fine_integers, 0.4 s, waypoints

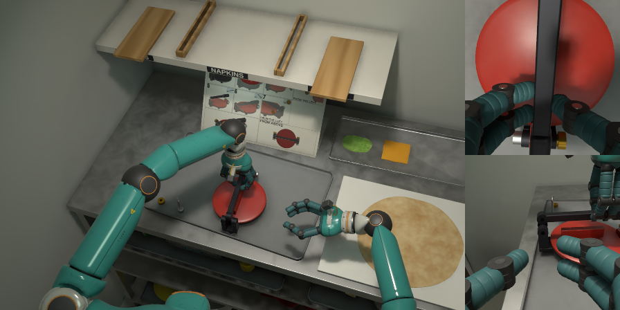R 500 -145 151, -6 96 -26, 100 6 0, 24, tips 0 -21 146, 12 20 146, -12 20 147. L 603 46 102, -1 -2 -100, -8 100 -2, 10, tips 0 14 145, 12 -13 146, -12 -13 146. Base. Camera -219 -333 1374, 56 27 -78, 34 -94 -7
50027,-14533,15100,-13439,-14316,-10316,2400,0,-2087,14555,1151,2018,14625,-1151,2029,14673,60315,4581,10159,1287,-31254,248,1005,0,1441,14527,1152,-1260,14609,-1151,-1288,14633,0,0,0

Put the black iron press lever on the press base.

50000,-14537,15126,-13437,-14319,-10320,2414,0,-2025,14501,1151,2039,14625,-1152,2042,14609,60223,4593,8779,1300,-31258,244,0,0,-769,13424,1152,627,13719,-1151,417,13852,-2,3,0
